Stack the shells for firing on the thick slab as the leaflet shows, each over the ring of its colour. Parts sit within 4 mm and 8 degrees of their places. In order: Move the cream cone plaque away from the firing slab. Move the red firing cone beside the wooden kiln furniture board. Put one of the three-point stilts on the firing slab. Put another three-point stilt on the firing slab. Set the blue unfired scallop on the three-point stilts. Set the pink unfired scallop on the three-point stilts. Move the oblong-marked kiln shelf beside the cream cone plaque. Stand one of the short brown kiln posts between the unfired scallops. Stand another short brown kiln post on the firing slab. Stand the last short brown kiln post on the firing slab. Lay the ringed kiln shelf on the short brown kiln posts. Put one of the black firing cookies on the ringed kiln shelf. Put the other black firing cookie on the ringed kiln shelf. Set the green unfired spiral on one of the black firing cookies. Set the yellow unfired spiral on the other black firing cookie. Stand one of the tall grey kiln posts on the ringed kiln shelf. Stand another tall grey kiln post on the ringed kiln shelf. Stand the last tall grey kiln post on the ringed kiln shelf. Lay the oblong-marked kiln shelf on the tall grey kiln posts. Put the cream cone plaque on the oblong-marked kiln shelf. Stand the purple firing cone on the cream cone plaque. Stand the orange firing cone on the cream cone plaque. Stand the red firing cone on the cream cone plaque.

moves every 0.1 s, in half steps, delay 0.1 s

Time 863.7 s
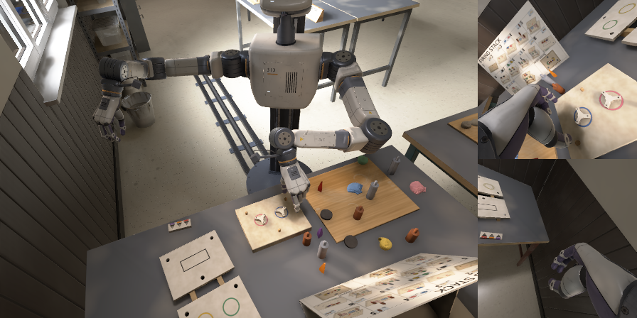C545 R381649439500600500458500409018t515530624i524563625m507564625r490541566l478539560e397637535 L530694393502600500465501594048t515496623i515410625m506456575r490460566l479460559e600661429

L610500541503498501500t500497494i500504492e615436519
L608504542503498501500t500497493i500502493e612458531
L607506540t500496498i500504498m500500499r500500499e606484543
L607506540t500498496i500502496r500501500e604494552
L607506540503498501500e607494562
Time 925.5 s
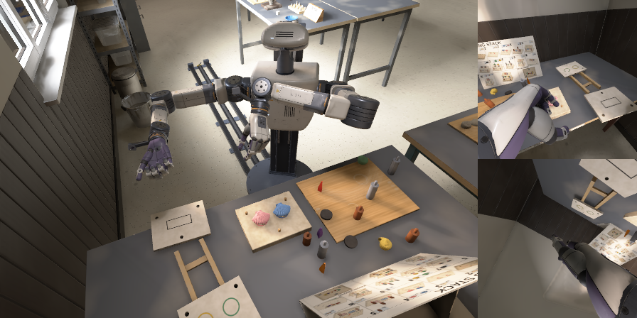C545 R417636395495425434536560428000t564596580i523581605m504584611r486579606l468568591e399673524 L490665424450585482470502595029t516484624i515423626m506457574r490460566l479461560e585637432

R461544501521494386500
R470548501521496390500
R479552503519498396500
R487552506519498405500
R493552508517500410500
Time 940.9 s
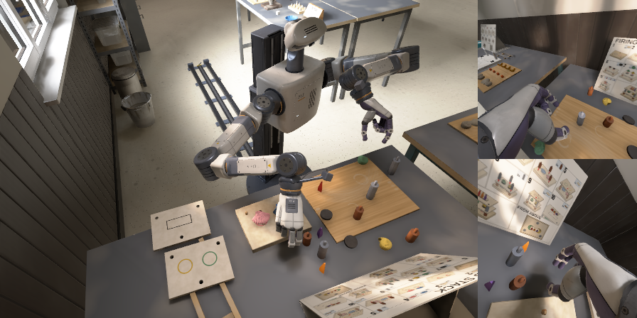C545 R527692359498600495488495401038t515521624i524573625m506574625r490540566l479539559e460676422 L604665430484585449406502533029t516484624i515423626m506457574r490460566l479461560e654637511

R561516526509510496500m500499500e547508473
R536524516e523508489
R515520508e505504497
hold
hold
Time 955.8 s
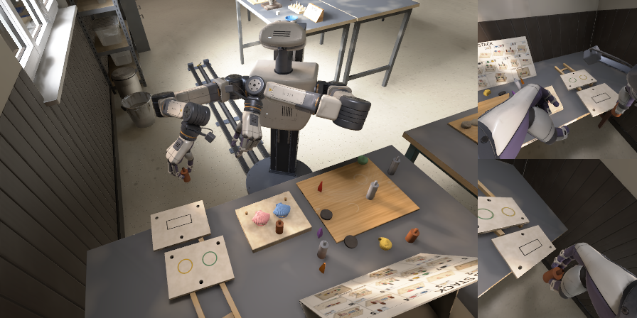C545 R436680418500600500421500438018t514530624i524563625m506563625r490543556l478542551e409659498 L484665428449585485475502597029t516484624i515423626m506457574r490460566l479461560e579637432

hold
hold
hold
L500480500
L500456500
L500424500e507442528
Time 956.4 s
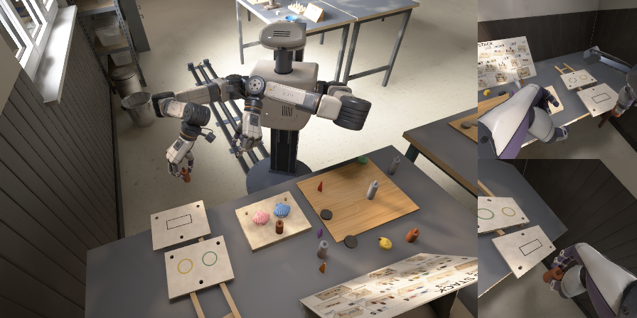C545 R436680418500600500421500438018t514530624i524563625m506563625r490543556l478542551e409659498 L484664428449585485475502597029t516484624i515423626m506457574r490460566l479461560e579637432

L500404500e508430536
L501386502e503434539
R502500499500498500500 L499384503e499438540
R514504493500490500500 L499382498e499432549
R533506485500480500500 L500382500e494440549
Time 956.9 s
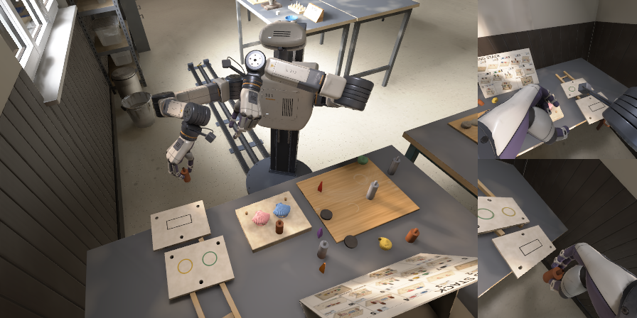C545 R436680418500600500422500438018t514530624i524563625m506563625r490543556l478542551e409659498 L484640428449585485475502597029t516484624i515423626m506457574r490460566l479461560e579622440

R556510473500464500500 L501382502e484452545
R571514464500452500500 L500384500e476458542
R582518459500444500500 L499390498e472460544
R588518456500440500500 L500396500e469464548
R590518455499438498500 L500418500
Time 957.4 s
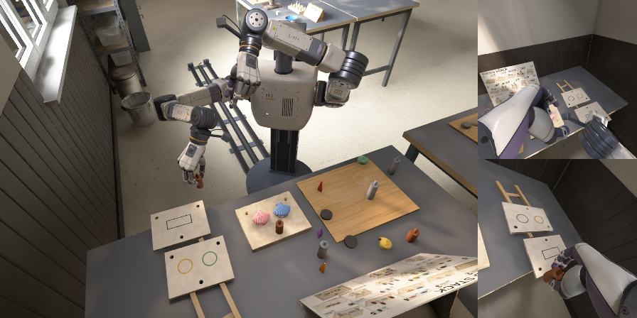C545 R450683411500600500446500416018t514530624i524563625m506563625r490543556l478542551e412661493 L484611428449585485475502597029t516484624i515423626m506457574r490460566l479461560e575609452

R591518455499438498500 L500442500
R591518455499438498500 L499470498
R591520455500438500500
R584518458500438500500e534514464
R575518462497440499500e533514467
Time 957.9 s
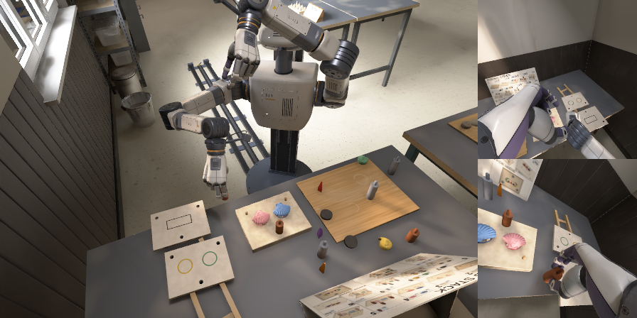C545 R473688400500600501497501400018t514530624i524563625m506563625r490543556l478542551e420665483 L484597428449585485475502597029t516484624i515423626m506457574r490460566l479461560e570605459

R561520469497452499500e532514469
R549524477499466498500
R533528485500482500500
R520528491
R509520496
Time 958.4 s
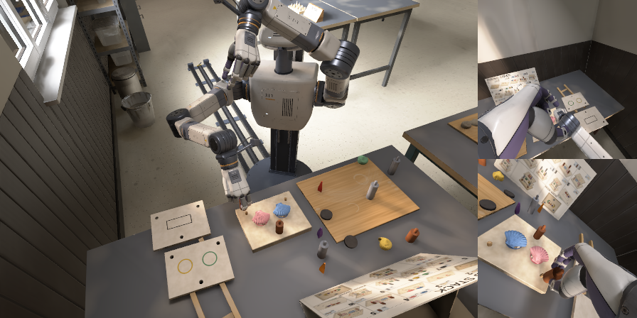C545 R488694392500600500533500406018t514530624i524563625m507563625r490543556l478542551e428669475 L484598428449585485475502597029t516484624i515423626m506457574r490460566l479461560e571605458

R502510499
hold
hold
R500498500
hold
hold
R500498500
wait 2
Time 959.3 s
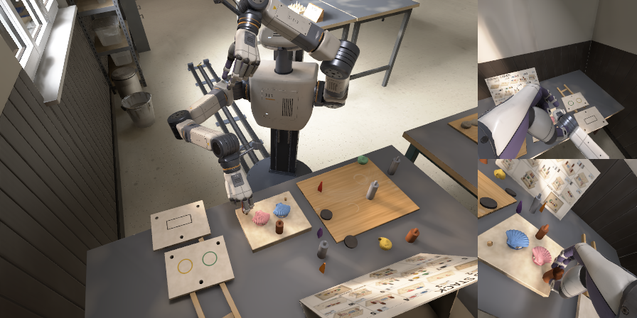C545 R489696392500600500533500406018t514530624i524563625m507563625r490543556l478542551e428670475 L484598428449585485475502597029t516484624i515423626m506457574r490460566l479461560e571605458

hold
R502508499498500496500
R503518501
R501526502498500496500
R500524500
R500516500
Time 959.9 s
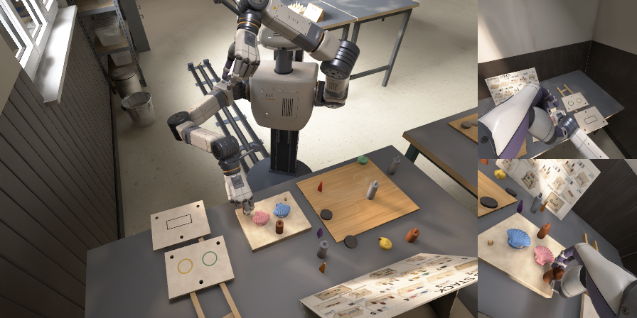C545 R489700392502600499533498406018t514530624i524563625m506563625r490543556l478542551e427672476 L484598428449585485475502597029t516484624i515423626m506457574r490460566l479461560e571605458

Rt502514496i499494498m499492497
Rt501505499i500498500m500497499 L501500502
R500500500t500499500i500501500m500501500
Rt500497500i500503500m501503500
Rt499495500i500505500m500505500
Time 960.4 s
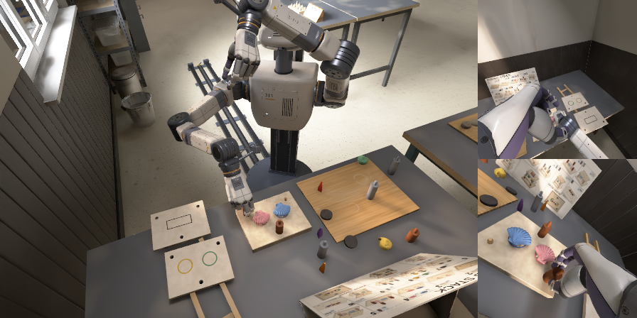C545 R489701392502600499533498406021t515529624i524565625m506565626r490543556l478542551e427674476 L484598428449585485475502597029t516484624i515423626m506457574r490460566l479461560e571605458

Rt500493500i500508500m500509500r500498503l501498502
Ri500505500m500506500r500499503l500499503
Rt501497500r500498507l500499504
Rr500500504l500499503
Rr500500504l501498504
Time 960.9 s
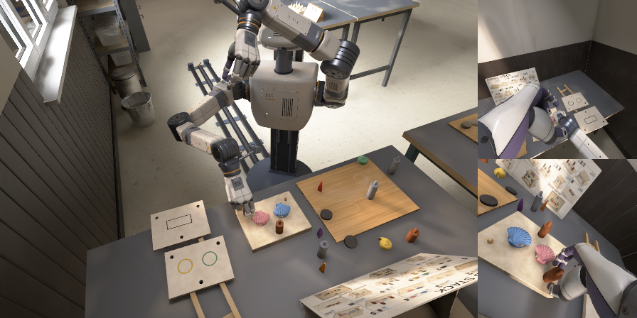C545 R489701392502600499534498406035t515522624i524572625m507572626r490541561l478541554e427674476 L484598428449585485475502597029t516484624i515423626m506457574r490460566l479461560e571605458

Rr500500502
Rr500500502l501499504
Rr500500502l500500502
Rr500500502
Rr500499501l500500501 Li500499500m500500501
Rr500499501 Lt499506501i501493501m499499510
Lt499516501i504481501m498487533
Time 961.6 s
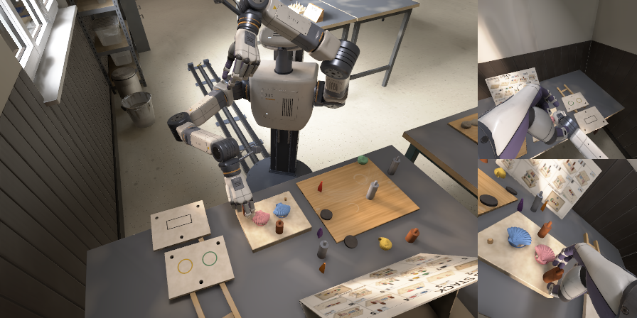C545 R489701392502600499534498406035t515522624i524572625m507572626r490541566l478539559e427674476 L484598428449585485475502597029t516484624i515423626m506457574r490460566l479461560e571605458

Lt500521500i506478500m499457548
Lt501521498i505481498m501442539
Lt501513498i505491498m502449518
Lt500509498i503494498m501477504
Lm500490499
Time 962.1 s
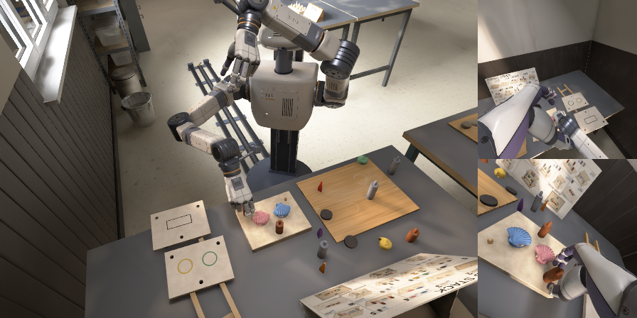C545 R489701392502600499534498406035t515522624i524572625m507572626r490540566l478539560e427674476 L484598428449585485475502597092t515508624i522398625m506404626r490460566l479461560e571605458

Lm500496500
hold
hold
R500482500 L514510493501500497500t500488502i500516502m500512500
R498460501 L533522485e541500487
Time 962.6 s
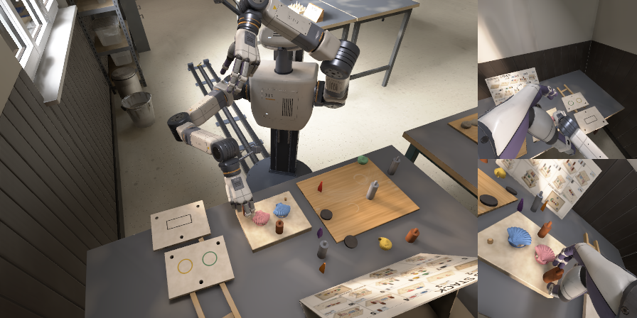C545 R489701392502600499534498406035t515522624i524572625m507572626r490540566l478539560e427674476 L484598428449585485475502597096t515512623i524395624m506394626r490460566l479461560e571605458

R495432504 L557536471502498495500t500486501i500514501m500511500e566502480
R488416512 L576546464503498492500t500490500i500510500m500511500e579510471
R469412528 L586554462504498489500t500491500i500509500m500512500e582522463
R451420541 L587558459504498489500t500490500i500510500m500512500e582530463
R435440555501500502500 L587558459504498489500t500490500i500511500m500512500e580534469
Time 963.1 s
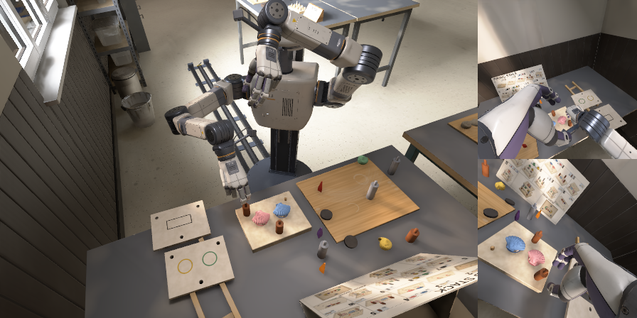C545 R485683395502600499533498406035t515522624i524572625m507572626r490540566l478539560e426666477 L501609420454588486474502596063t515493625i524417626m506414626r490460566l479461560e586607452

R426456564 L587556459504500489500t500491500i500505500m500511500e578536474
R421470571503500501500 L587556459504500489500t500491500i500505500m500506500e576538479
R419472572503500501500 L589558458504498489500t500501499i500503499m500501499e576540482
R421476571 L587558459504498489500t500496499i500505499m500503499r500500499l500500498e574540487
R420476569 L589558458504498489500t500499500i500502500m500502500r500501500l500500499e571540491
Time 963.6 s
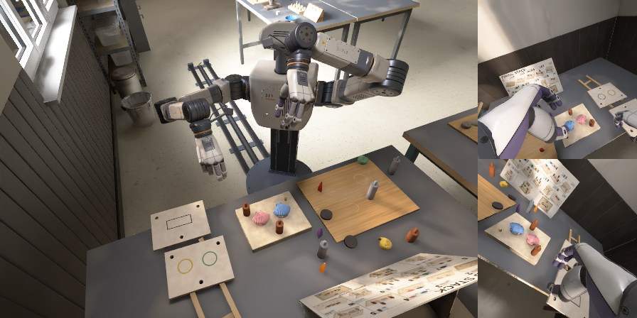C545 R466673412501600499533499406035t515522624i524572625m507572626r490540566l478539560e413663491 L523624410462592488473502596043t515483625i524427625m506425625r490460566l479461560e607617446

R423478567 L589558458504498489500t500493500i500502500m500504500r500500499l500500499e569542496
R430480562501500502500 L589558458504498489500t500498500i500498500m500500501r500500501l500500501e568544499
R445484548 L589558458504498489500m500499500e565544502
R463488533 L589558458504498489500i500498500e563544506
R481496516 L588560456504498489500e559544508
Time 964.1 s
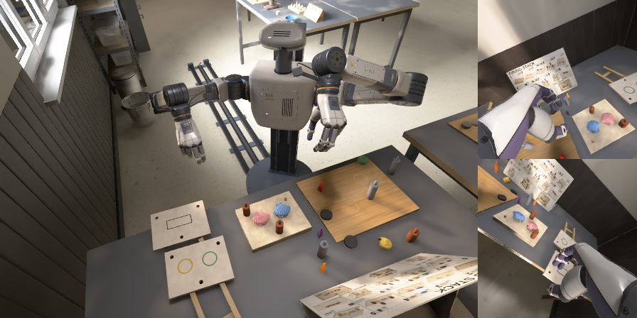C545 R449668427500600499533499406035t515522624i524572625m507572626r490540566l478539560e404663508 L546638399471595490472501596038t515479624i524427625m506427625r490460566l478461560e625628444

R492498506 L586560457504498489500e556544511
L587558459504498489500
L589558458504498489500
R502500499 L589558458502498490500
L586560457502498490500
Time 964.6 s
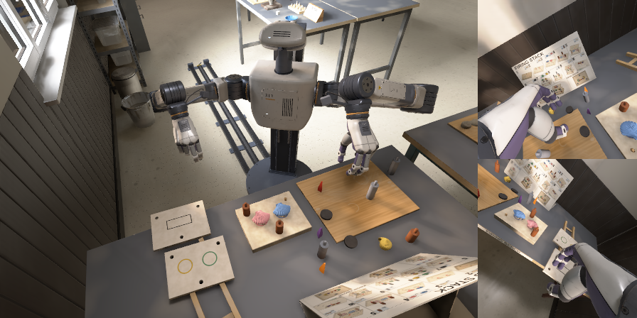C545 R447667429500600500533500406035t515522624i524572625m507572626r490540566l478539560e403663511 L568654388480598493470501595038t515480624i524426625m506427625r490460566l478461560e639639447

L587560459504498489500
L589558458505498491500
L589560458505498491500
L588560456502498490500
L588560456502498490500
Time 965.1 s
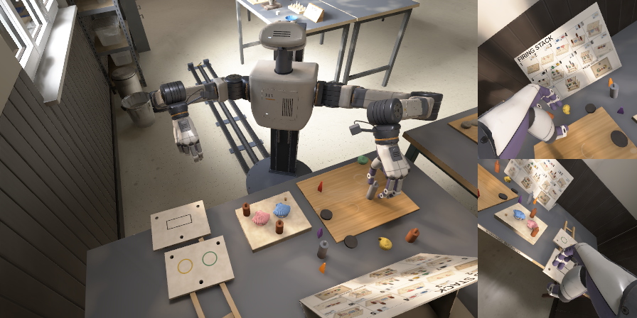C545 R448668429500600500533500406035t515522624i524572625m507572626r490540566l478539560e403663511 L591669378488599496469500595038t515480624i524426625m506427625r490460566l478461560e649650452

L587558459504498489500
L587560459504498489500e518520514
L584562458503496488500e511514508
L580564460504498489500
L572564466503498492500
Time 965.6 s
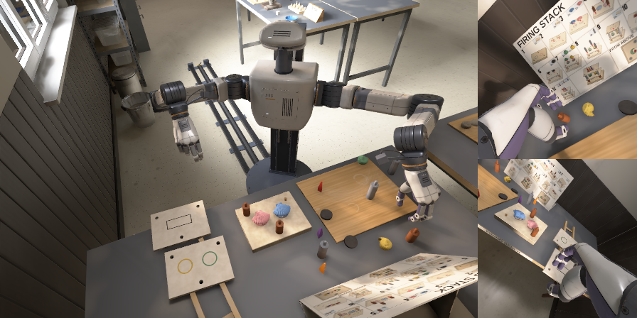C545 R448668429500600500533500406035t515522624i524572625m507572626r490540566l478539560e403663511 L613684367497600499467500594038t515480624i524426625m506427625r490460566l478461560e654657455

L551556476
L530544488
L511524495
L502508499
hold
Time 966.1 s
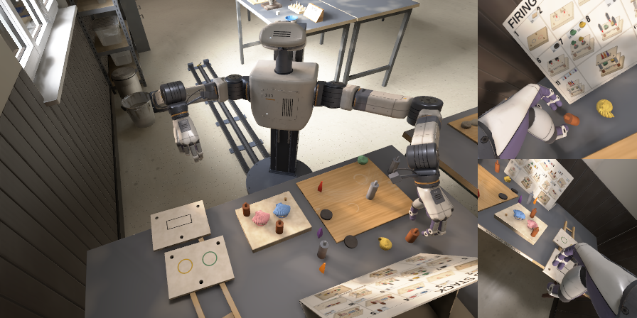C545 R448668429500600500533500406035t515522624i524572625m507572626r490540566l478539560e403663511 L622695362500600500466500594038t515480624i524426625m506427625r490460566l478461560e656661457

hold
L500500500
L500508500
L500522500
L500538500
L500546500499500498500
L500546500
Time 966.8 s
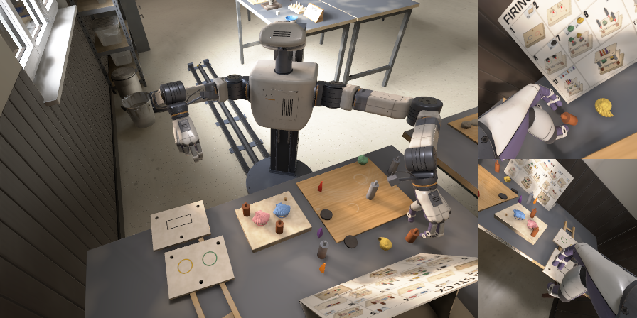C545 R448668429500600500533500406035t515522624i524572625m507572626r490540566l478539560e403663511 L622699362500600500466500594038t515480624i524426625m506427625r490460566l478461560e656662457

L498540501
L501530502
hold
L500504500
hold
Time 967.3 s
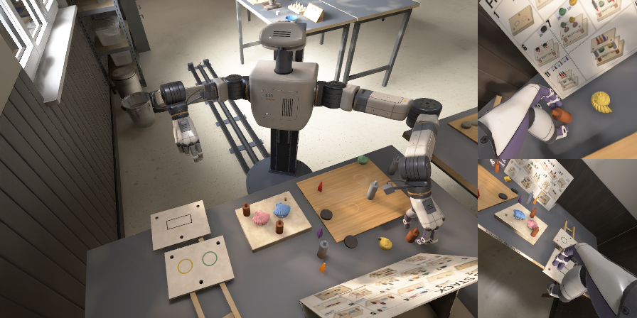C545 R448668429500600500533500406035t515522624i524572625m507572626r490540566l478539560e403663511 L622708363501600500466500594038t515480624i524426625m506427625r490460566l478461560e657665458

Lt500488500i500511500m500512500
hold
Lt500489500i500512500m500511500
Lt500497499i500501499m500501499r500500499
Lt501490496i499502498m500503497r500500497l501500498
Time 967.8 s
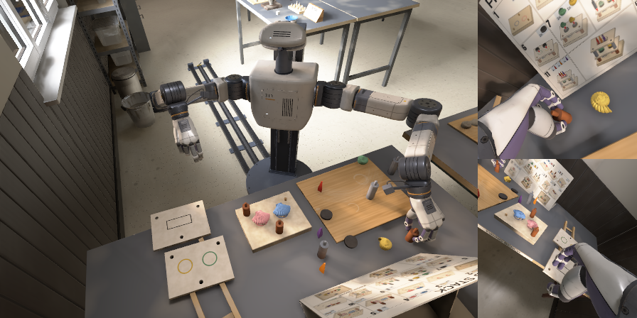C545 R448668429500600500533500406035t515522624i524572625m507572626r490540566l478539560e403663511 L622708363500600500466500594021t515472625i524436626m506436626r490460566l478461560e657665457

Lt501482494i499505497m500506496
Li499507498m500508496r500500497l501499497
Lt501484495i499509498m500509497r500500497l501500497
Lm499510497r500500497
Lr500500497l500500498
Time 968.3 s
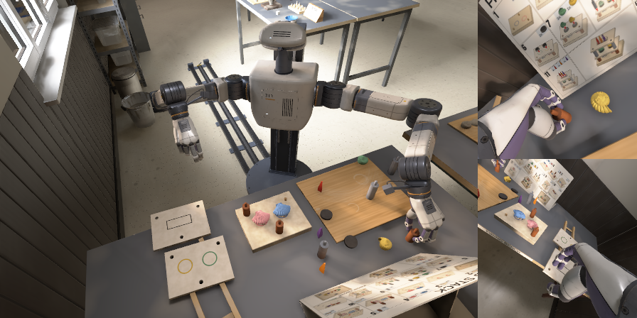C545 R448668429500600500533500406035t515522624i524572625m507572626r490540566l478539560e403663511 L622708363500600500466500594019t516469623i524436625m506435625r490460563l479460557e657665457

Lt500490498i499506499m500507498r500500497l500500498
L498496501t500490497l500500498
L491486504r500499497l500499498
L477472511t501488497l500499498
L449468522e492480493
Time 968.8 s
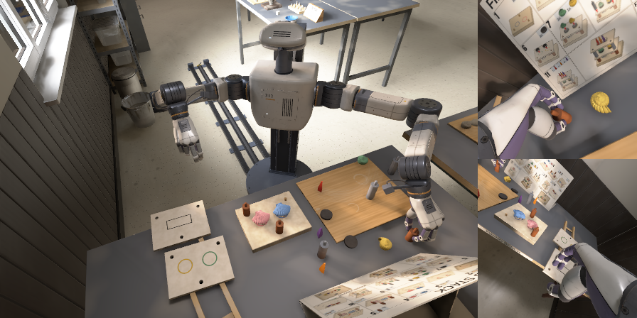C545 R448668429500600500533500406035t515522624i524572625m507572626r490540566l478539560e403663511 L622707363500600500466500594019t515470624i524436625m506436625r491460559l479460553e657664457

L422470532
L404478541i499505498r499499499l500499499
L399486543t501487496
L397488544t501488496
L397488544t501486496i499506498m499507497r500499499l500499499
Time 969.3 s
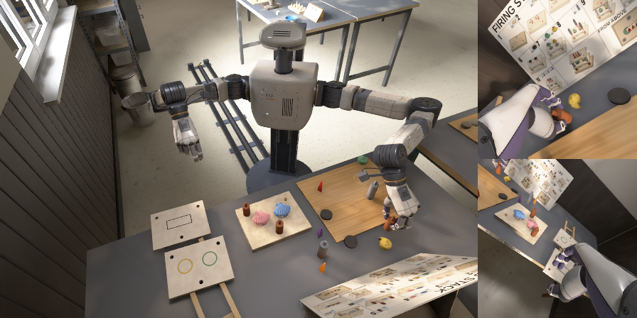C545 R448668429500600500533500406035t515522624i524572625m507572626r490540566l478539560e403663511 L603701371500600499466501594019t515470624i524436625m507436625r490458557l478459551e653661454

L395488545t501485495i499507498m499508496e458476462
L397488544t501484495i499508498r500499499
L397486544t501483495m500509497
L397488544
L397490544e433478457
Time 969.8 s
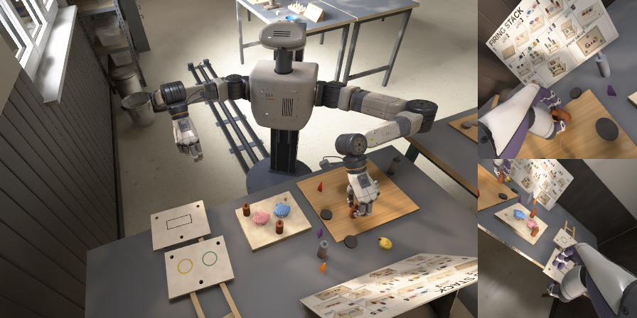C545 R448668429500600500533500406035t515522624i524572625m507572626r490540566l478539560e403663511 L577697383500600499466501594018t516470624i524436625m506436625r490457556l478458551e643656444

L396488543e428472459
L394486543t500489497i499505499m500506498e419470461
L397488544t500488496i499506498m500507497
L397488544t500489497i499505498m500506497
L397490544t500487496i499506498m500507497
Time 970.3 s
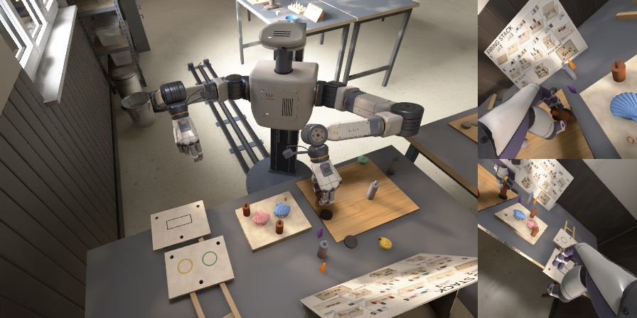C545 R448668429500600500533500406035t515522624i524572625m507572626r490540566l478539560e403663511 L551694394501600499466501594019t515470624i524436625m506436625r490457556l478458551e624650434

L401496543e409468481
L410504538e413462490
L436512528t501486495i499506498e437476494
L461520516t501485495i499507498m499508497e462498494
L486518507
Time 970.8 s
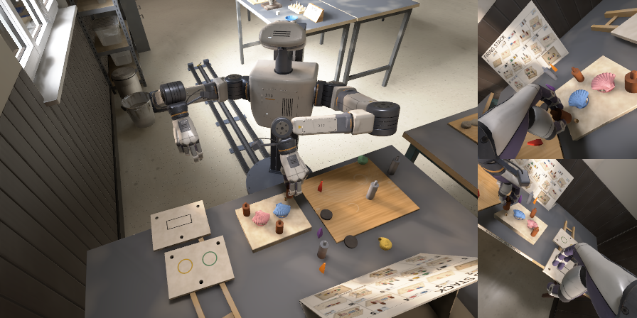C545 R447668429500600500533500406035t515522624i524572625m507572626r490540566l478539560e403663511 L527694404501600500466501594019t515470624i524436625m506436625r490457556l478458551e602643429

hold
hold
hold
hold
L499510498
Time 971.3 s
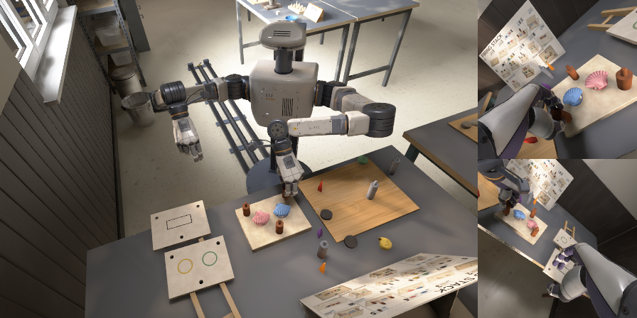C545 R448668429500600500533500406035t515522624i524572625m507572626r490540566l478539560e403663511 L526697405500600500466500594019t515469624i524436625m506436625r490457556l478458551e600644429

L498520496499500498500
L499526498
L497522499497500499500
L498514501
Lt501489497i499505499m500506498
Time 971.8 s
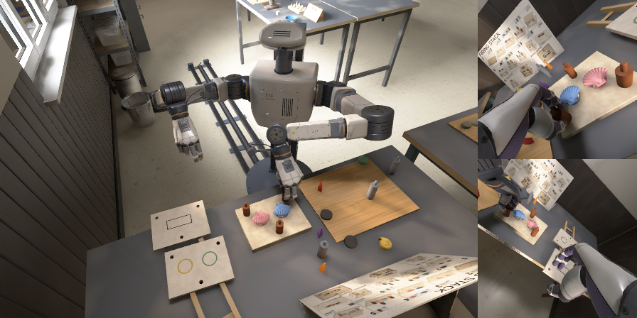C545 R448668429500600500533500406035t515522624i524572625m507572626r490540566l478539560e403663511 L525701404501600499466502594019t515469624i524436625m506436625r490457556l478458551e599646428

Lt500496499i500502499m500502499
Lt500501500i500499500m500499500
Lt500503500i500497500m500497500
Lt500505500i500495500m500495500
Lt500507500i500493500m500493500r500500503l500502504
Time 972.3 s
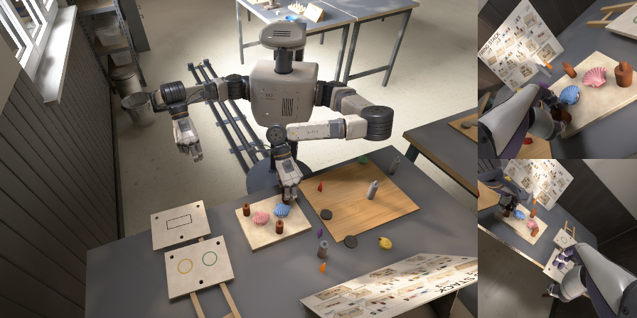C545 R448668429500600500533500406035t515522624i524572625m507572626r490540566l478539560e403663511 L525702405501600499466502594023t515472624i524434625m506434625r490457556l478458551e599647428

Li500495500m500495500r500501503l500501503
Lm501498500r500502507l501502506
Lr500501503l501501502
Lr500500502l501502504
Lr500500502
